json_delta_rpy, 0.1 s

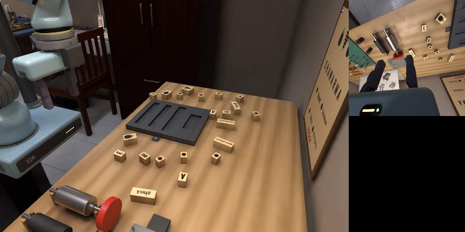R 494 -81 250, 0 0 -100, 12 99 0, 49. Base. Camera 843 -388 449, -32 78 -54, 93 37 -1

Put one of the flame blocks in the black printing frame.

{"arm": {"position": {"x": 3.1, "y": 22.0, "z": -25.2}, "rotation": {"roll": -0.1, "pitch": 0.5, "yaw": -5.7}}}
